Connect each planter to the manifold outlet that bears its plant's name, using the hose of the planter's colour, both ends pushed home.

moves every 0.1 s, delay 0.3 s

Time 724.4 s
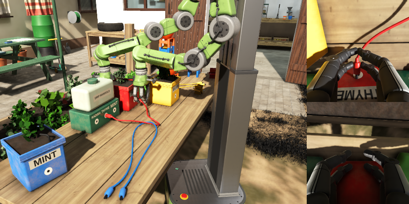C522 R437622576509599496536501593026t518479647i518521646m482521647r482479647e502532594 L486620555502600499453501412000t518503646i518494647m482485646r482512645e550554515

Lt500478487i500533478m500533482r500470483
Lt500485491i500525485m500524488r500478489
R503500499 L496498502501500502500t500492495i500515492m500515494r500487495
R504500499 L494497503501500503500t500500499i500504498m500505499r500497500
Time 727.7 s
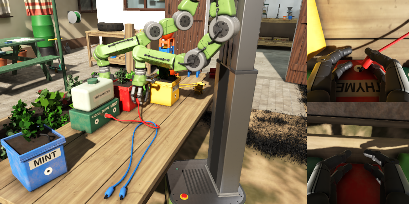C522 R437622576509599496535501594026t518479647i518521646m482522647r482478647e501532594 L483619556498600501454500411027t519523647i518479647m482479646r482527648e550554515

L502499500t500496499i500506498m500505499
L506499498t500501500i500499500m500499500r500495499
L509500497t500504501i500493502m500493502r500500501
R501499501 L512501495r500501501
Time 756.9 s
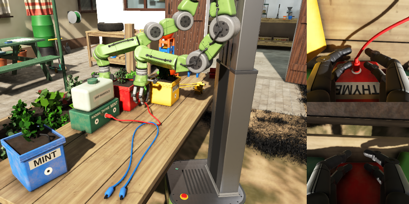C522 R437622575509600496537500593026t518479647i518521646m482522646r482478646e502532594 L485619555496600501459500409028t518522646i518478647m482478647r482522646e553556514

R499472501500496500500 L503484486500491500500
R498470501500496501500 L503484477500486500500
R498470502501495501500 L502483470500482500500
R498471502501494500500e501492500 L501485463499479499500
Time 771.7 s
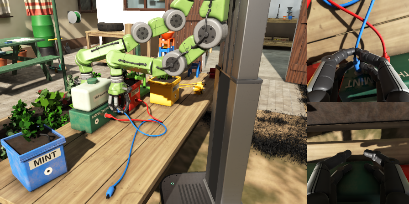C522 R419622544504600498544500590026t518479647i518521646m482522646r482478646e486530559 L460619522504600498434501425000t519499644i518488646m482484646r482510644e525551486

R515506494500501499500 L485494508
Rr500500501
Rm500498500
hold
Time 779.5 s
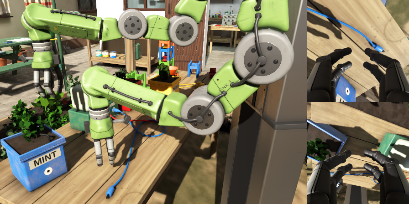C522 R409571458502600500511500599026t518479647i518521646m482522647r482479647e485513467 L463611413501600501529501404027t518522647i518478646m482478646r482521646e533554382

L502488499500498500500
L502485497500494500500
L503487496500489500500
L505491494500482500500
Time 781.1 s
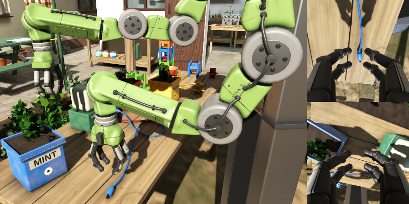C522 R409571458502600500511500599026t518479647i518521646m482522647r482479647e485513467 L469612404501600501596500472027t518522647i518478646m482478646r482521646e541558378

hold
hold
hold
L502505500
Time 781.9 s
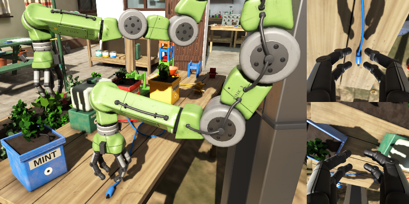C522 R409571458502600500511500599026t518479647i518521646m482522647r482479647e485513467 L470619403500600501597500477027t518522647i518478646m482478646r482521646e543559377

L501515500t500495500
L501508500t500495500i500505500m500505500r500496500
Lt500495500i500505500m500505500r500496500
Lt500495500i500505500m500505500r500496500
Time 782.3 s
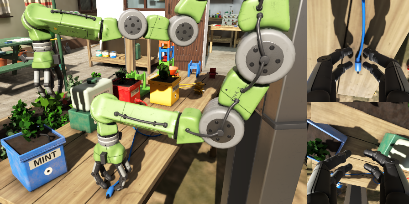C522 R409571458502600500511500599026t518479647i518521646m482522647r482479647e485513467 L470627403501600501597499477021t518518647i518481646m482481646r482519646e543560377

Lt500495500i500505500m500502500r500496500
Lt500495500i500505500m500499500r500501500
Lt500495500i500505500
Lt500494500i500505500
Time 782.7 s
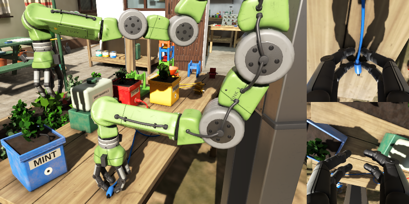C522 R409571458502600500511500599026t518479647i518521646m482522647r482479647e485513467 L470628403501600501597499477010t518513647i518487647m482484647r482516647e543560377

Lt500494500i500505500
Lt500493499i500506499
Lt500496499i500508499m500501500
Lt500491496i500511495m500509497r500492497
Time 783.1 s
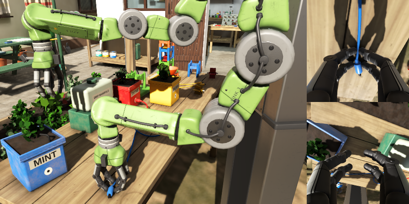C522 R409571458502600500511500599026t518479647i518521646m482522647r482479647e485513467 L470628403501600501597499477002t518509648i518490647m482483647r482517647e543560377

Lt500481490i500525486m500524490r500477490
Lt500471482i500537475m500535480r500466481
Lt500469481i500540472m500536478r500464479
hold
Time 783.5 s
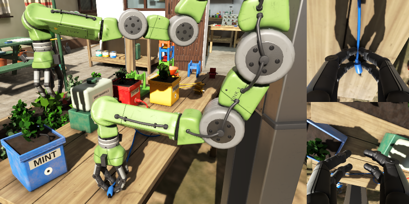C522 R409571458502600500511500599026t518479647i518521646m482522647r482479647e485513467 L470628403501600501597500477001t518508648i518491648m482485646r482516646e543560377

Lt500470481
R501498500 L501499500
R502494501 L501493500
R503488503 L499486500500502500500
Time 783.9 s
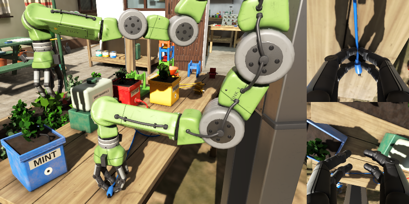C522 R409571458502600500511500599026t518479647i518521646m482522647r482479647e485513467 L470628403501600501597500477001t519507648i518491648m482487646r482514645e543560377

R506482511 L496479500500507500500
R511478520 L493476499500513500500
R517477533 L487477499500520500500
R522478544500500500500 L482481499500526500500
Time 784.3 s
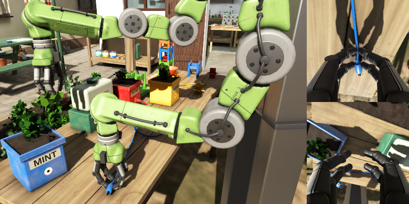C522 R410568459502600500511500599026t518479647i518521646m482522647r482479647e485512467 L470625403501600501597499475001t519507648i518491648m482487646r482514645e543560377

R524480552e519501520 L479486499500530500500
R526483555500500500500e518507520 L479491498500533500500
R527487555501500500500 L480495498500534500500
R527491553501500500500 L482497498500534500500
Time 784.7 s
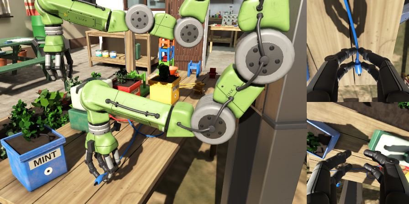C522 R417559474501600499511500599026t518479647i518521646m482522647r482479647e491509473 L464616402501600501585500447001t519507648i518491648m482487646r482514645e538558379

R525495546e515507515 L484498498500534500500
R523500536500500500500e511511512 L484498498500534500500
R517507524 L484499498500534500500
R511512515 L483498498501534500500
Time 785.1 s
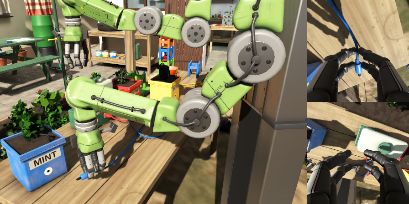C522 R427554496500600500511500599026t518479647i518521646m482522647r482479647e499511481 L455614402502600501550500414001t519507648i518491648m482487646r482514645e530556381

R507515508 L484498498501535500500
R504513503501500500500 L484498498500534500500
R502508500 L482498498500534500500
L479497497500534500500
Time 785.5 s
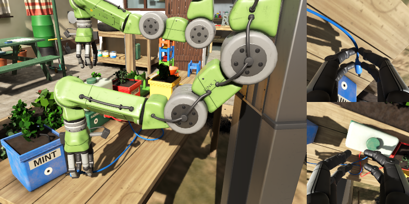C522 R433557506500600499511501599026t518479647i518521646m482522647r482479647e503516485 L448614401503600500504500400001t519507648i518491648m482487646r482514645e522554382

L474498497500533500500
L470500497500531500500
L472505497500527500500
L478510497500521501500
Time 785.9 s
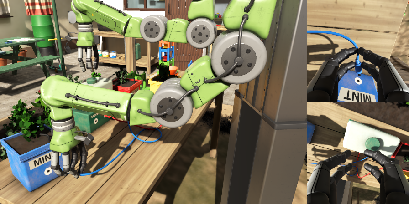C522 R433561506500600500511500599026t518479647i518521646m482522647r482479647e504518485 L440613400503600499457500410000t519507648i518491648m482487646r482514645e515550383

L487512498500514501500
L495512498500509501500
L500508499
L501502499500502501500
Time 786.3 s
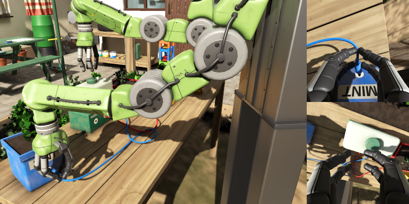C522 R433561506500600500511500599026t518479647i518521646m482522647r482479647e505518485 L429617399503600498428501430000t519507648i518491648m482487646r482514645e503545385

hold
hold
hold
hold
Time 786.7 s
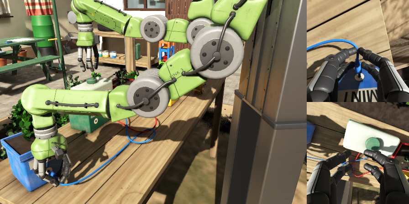C522 R433560506500600500511500599026t518479647i518521646m482522647r482479647e505518485 L428619399502600498424500435000t519507648i518490648m482487646r482514645e502545385

hold
L501499498
hold
hold
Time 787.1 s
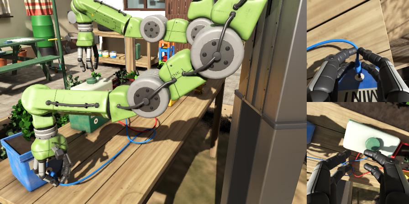C522 R433561506500600500511500599026t518479647i518521646m482522647r482479647e504518485 L428619399502600498424500435000t519507648i518490648m482487646r482514645e502545385

hold
L502499501
L502499504500501500500 B501501503
L503499508 B503502506
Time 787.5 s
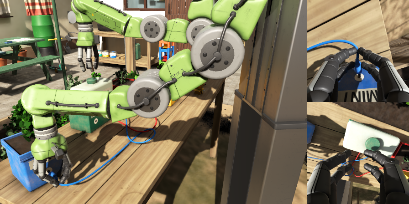C522 R433560506500600500511500599026t518479647i518521646m482522647r482479647e505518485 L428619399502600498424500435000t519507648i518490648m482487646r482514645e502545385

L504499511500502500500 B505504509
L505500515500503500500 B507505512
L506500519500503500500 B508506515
L506500522501503500500 B509507517
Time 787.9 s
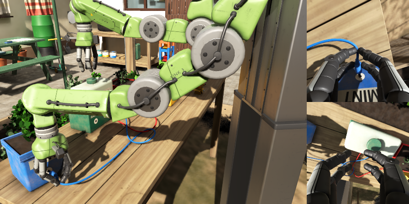C522 R432560505500600500510500600026t518479647i518521646m482522647r482479647e504518484 L428619399502600497424500435001t519507648i518490648m482487646r482514645e502545385

L508499525501504500500 B510508519
L509499528500504500500 B512509520
L510499530500504500500 B512510522
L509499531500505500500 B512510523
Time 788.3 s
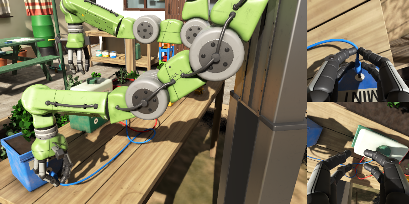C522 R425561495500600500505500600026t518479647i518521646m482522647r482479647e498518479 L428619399502600498424500435001t519507648i518490648m482487646r482514645e501545383

L509500531501505500500 B513510524
L510499532501505500500 B513510524
L510499532500505500500 B513510524
L509499531500505500500 B512510524
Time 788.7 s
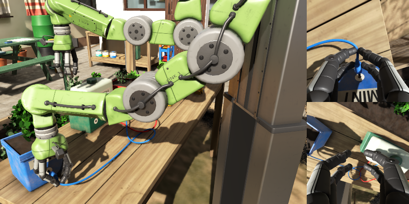C522 R416561482500600500499500600026t518479647i518521646m482522647r482479647e491518470 L428619399502600497424500435001t519507648i518490648m482487646r482514645e501545380

L509499530501505500500 B512509522
L509499528501504500500 B511509521
L509499525500503500500 B510508519
L507499522500503500500 B509507517
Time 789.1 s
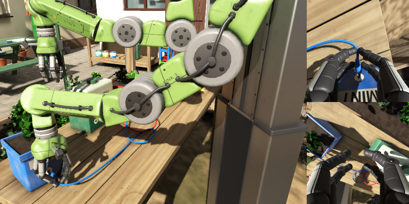C522 R408561467500600500492500600026t518479647i518521646m482522647r482479647e483518460 L428619399502600497424500435001t519507648i518490648m482487646r482514645e499544376

L506499519501503500500 B508506514
L505499515501503500500 B507505512
L505499511 B505504509
L503499507500501500500 B503502506
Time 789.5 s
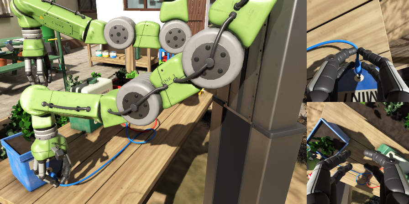C522 R402560455500600500487500599026t518479647i518521646m482522647r482479647e477518452 L428619398503600497425500434001t519507648i518490648m482487646r482514645e498544374

hold
hold
hold
hold
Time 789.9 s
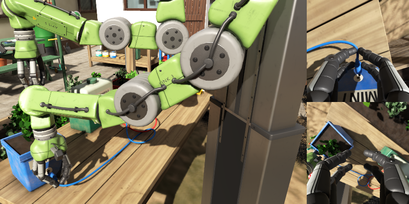C522 R400561450500600500485500599026t518479647i518521646m482522647r482479647e475518448 L428619398503600498425501434001t519507648i518490648m482487646r482514645e498543372

hold
hold
R500494499500501500500 L501499500
R499491499500502500500 L501498502500501500500
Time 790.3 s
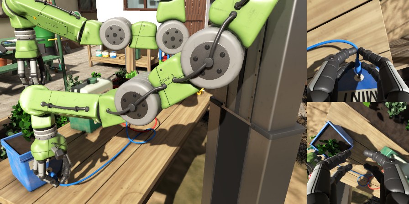C522 R400560450500600500485500599026t518479647i518521646m482522647r482479647e475518448 L428619399503600498425501434000t519507648i518490648m482487646r482514645e498543372

R495494499500506500500
R490503497500510499500
R481518496500517498500
R475533494500523497500
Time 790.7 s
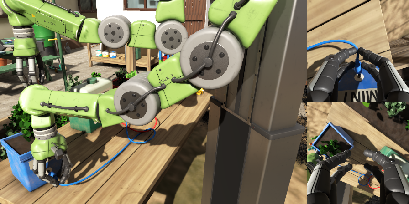C522 R399559450500600500487500599026t518479647i518521646m482522647r482479647e474517448 L428619399503600498424501435000t519507648i518490648m482487646r482514645e497543372

R473545493500526497500
R476552492500526498500
R483554490500524499500e481519498 Le499498500
R490553489499521499500
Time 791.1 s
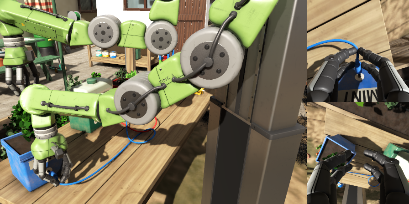C522 R391568448504600499513500599026t518479647i518521646m482522647r482479647e466517447 L428619399503600498424501435000t519507647i518490648m482487646r482514645e497543373

R497548488499517500500
R501544488499515500500
R503539488500513500500
R504536489500511500500
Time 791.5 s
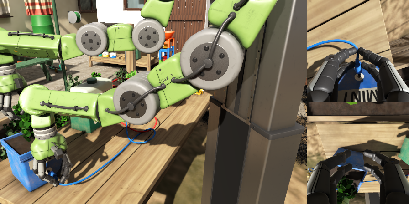C522 R384590444508600497544500590026t518479647i518521646m482522647r482479647e457522446 L428619399503600498424501435000t519507647i518490648m482487646r482514645e498543372

R504533490499509501500 L501499499
R504531492499507501500
R504528493500506500500
R504527495500505500500
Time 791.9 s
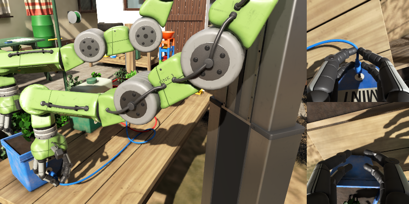C522 R384607440509599495559499581026t518479647i518521646m482522647r482479647e455527445 L428619399503600498424501435000t519507647i518490648m482487646r482514645e497543372

R503522496
R502517498
R501508499
hold
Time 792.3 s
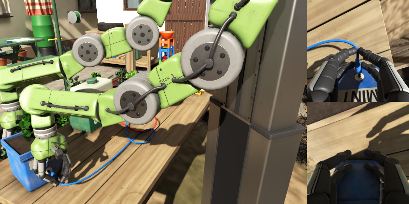C522 R385619437509599493565499576026t518479647i518521646m482522647r482479647e454530444 L428619399503600498424501435000t519507647i518490648m482487646r482514645e497543372

hold
hold
hold
hold
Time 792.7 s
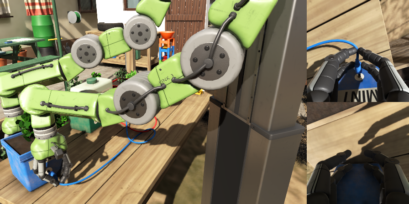C522 R385622437508599493565500576026t518479647i518521646m482522647r482479647e453531444 L428619399503600498424501435000t519507647i518490648m482487646r482514645e497543372

R502498499
hold
hold
hold
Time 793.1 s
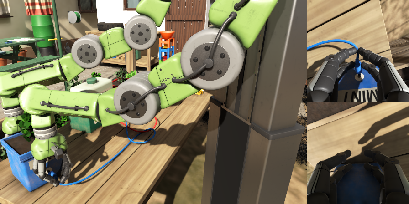C522 R385622437508599493565500576026t518479647i518521646m482522647r482479647e453531444 L428619399503600498424501435000t519506647i518490648m482487646r482514645e497543372

R502499499 L502499500
R503499499500501500500 L502500500
R504499498 L501500501500499501500
R504499498 L499499502
R504499498 L498499503
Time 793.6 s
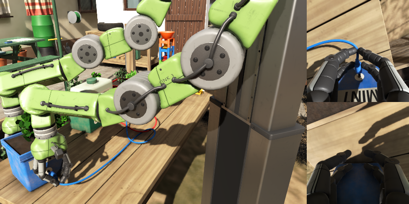C522 R386622437508599493565500576026t518479647i518521646m482522647r482479647e453531444 L428619399503600498424501435000t519506647i518490648m482487646r482514645e498543372

R503498498 L496499503
R503499498 L496498504501501501500
L496498504502501502500
L497497503502500502500
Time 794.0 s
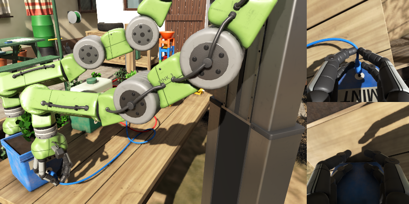C522 R387622436508599493566500575026t518479647i518521646m482522647r482479647e454532444 L428619400502600498425500434000t519507647i518490648m482487646r482514645e497542373

R501499500
hold
hold
hold
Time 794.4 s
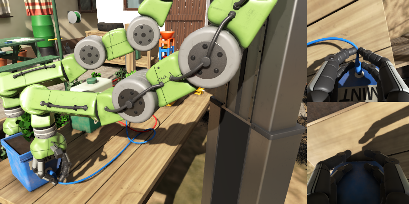C522 R387622436508599493566500575026t518479647i518521646m482522647r482479647e454532444 L426619401501600499424500434000t519506647i518490648m482487646r482514645e496542373

hold
R502499499 L498497503502497503500t500461470i500552453m500548462r500453463
R503500498 L496497505504495505500t500455460i500557437m500554448r500446449
R505501497 L494496506504496504500t500455459i500557436m500554446r500446448
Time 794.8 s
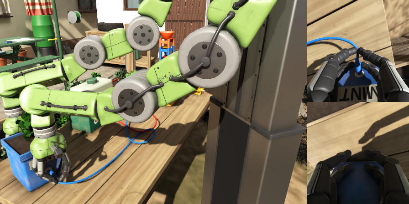C522 R387622436508599493566500575026t518479647i518521646m482522647r482479647e454532444 L426619401501600499425500434000t519506647i518490648m482487646r482514645e496542373

R506501496 L492494507m500554446
R506502495 L489493509i500557436
R508503494 L488493511
R510504493e509507497 L489493510m500553448r500446448
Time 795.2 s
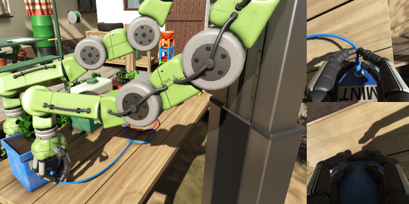C522 R387622435508599493566500575026t518479647i518521646m482522647r482479647e455532444 L426620401498600502428500431000t519506647i518490648m482487645r482513645e498544372

R511505491r500499500e509508496 L489493511
hold
hold
Rm500500499
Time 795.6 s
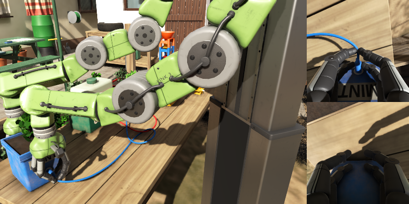C522 R388622435507599493566500575026t518479647i518521646m482522647r482479647e456533443 L425620403499600502429500430000t519507646i518491647m482488644r482514645e496542373

hold
hold
R509503494m500499500 L492494508
R506502496 L496495505t500455461i500556438m500553450r500446449
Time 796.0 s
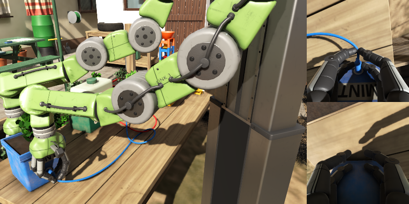C522 R388622435507599493565500576026t518479647i518521646m482522647r482479647e456533444 L425620403499600502429500430000t519507646i518491647m482488644r482514645e496543373

R504500498r500498500 L499497502t500465474i500548458m500544466r500455465
R501499500 L501499500t500491493i500519488m500518492r500481491
R499498501 L502499499t500512500i500491499m500494502r500505501
R498498502 L502499499t500515500i500486499m500490502r500508501
